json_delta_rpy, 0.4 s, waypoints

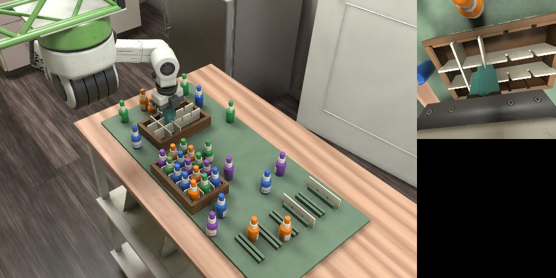R 656 208 62, 0 0 -100, 100 4 0, 2. Base. Camera 62 -747 992, 46 58 -67, 78 -62 0

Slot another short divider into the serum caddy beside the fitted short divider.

{"arm": {"position": {"x": 0.1, "y": 0.1, "z": -1.3}, "rotation": {"roll": 0.0, "pitch": 0.0, "yaw": -0.1}, "grip": 0.19}, "base": {"forward": -0.1, "left": 0.1, "turn_left": 0.0}}
